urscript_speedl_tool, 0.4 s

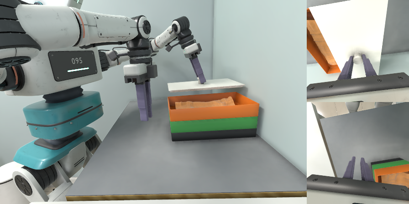R -39 188 480, 0 100 -1, 36 1 93, 20. L 217 134 745, 35 94 -2, 5 1 100, 33. Base. Camera 330, -2 29 96, 100 9 0

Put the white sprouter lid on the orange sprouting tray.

speedl(in_tool([0.000, 0.000, 0.000, 0.00, 0.00, 0.00]), a=5) # right
rq_move(215) # right
speedl(in_tool([0.006, -0.229, -0.006, 0.03, -0.01, -0.02]), a=5) # left
rq_move(255) # left
set_base([0.000, 0.000, 0.000])
